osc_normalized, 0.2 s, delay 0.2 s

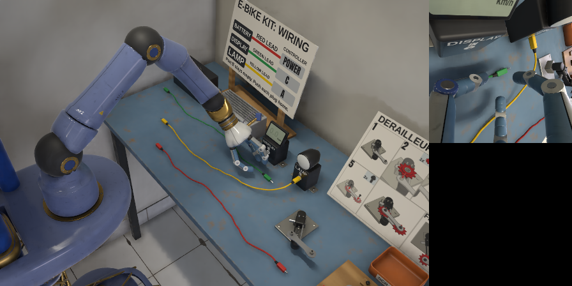R 605 -154 894, 24 -64 -73, -71 -63 31, 43, tips 0 -29 147, 26 15 146, -26 15 147. Base. Camera -111 -826 1882, 46 57 -68, 79 -62 1

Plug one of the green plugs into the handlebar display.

[0.015, -0.062, -0.017, 0.000, 0.000, 0.000, 0.49, 0.000, 0.028, 0.000, -0.022, -0.013, 0.000, 0.022, -0.016, 0.000, 0.000, 0.000, 0.000]
